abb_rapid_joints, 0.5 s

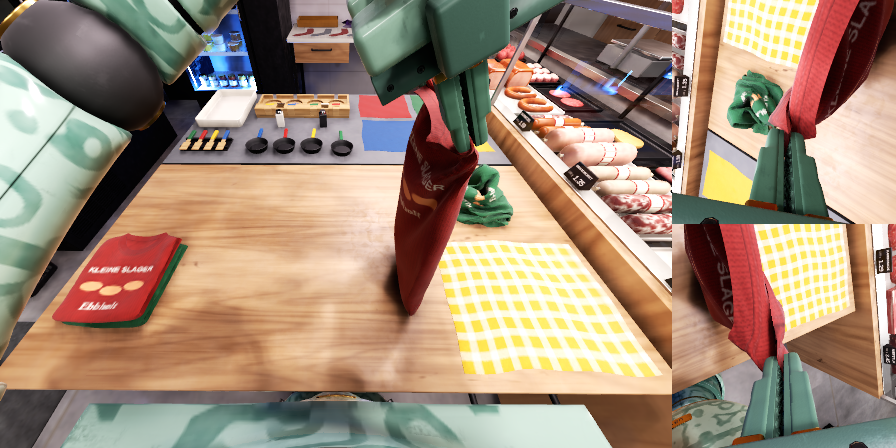R joints 149 14 -104 103 -108 149 17, 340 -120 1243, 1 -53 -85, 0 -85 53, 3. L joints 110 -1 -65 61 136 -106 -78, 506 -122 1237, 0 -54 -84, -2 84 -54, 3. Torso joints 322. Base. Head 0 52. Camera 148 0 1351, 62 0 -78, 0 -100 0
T_ROB_R: MoveAbsJ [149.2,13.8,-103.9,103.3,-108.5,149.1,17.4], vmax, fine, tool0;
T_ROB_R: g_MoveTo 2.6;
T_ROB_L: MoveAbsJ [109.8,-1.2,-64.6,60.8,136.1,-106.0,-77.9], vmax, fine, tool0;
T_ROB_L: g_MoveTo 3.2;
Set_torso [321.7];
Set_base [0.0,0.0,0.0];
Set_head [0.1,51.6];

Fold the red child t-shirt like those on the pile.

T_ROB_R: MoveAbsJ [138.5,7.8,-98.0,102.3,-105.0,139.7,34.5], vmax, fine, tool0;
T_ROB_R: g_MoveTo 0.0;
T_ROB_L: MoveAbsJ [104.3,8.3,-67.1,73.8,135.5,-107.3,-75.8], vmax, fine, tool0;
T_ROB_L: g_MoveTo 0.0;
Set_base [-0.1,-0.1,0.0];
Set_head [0.3,51.6];
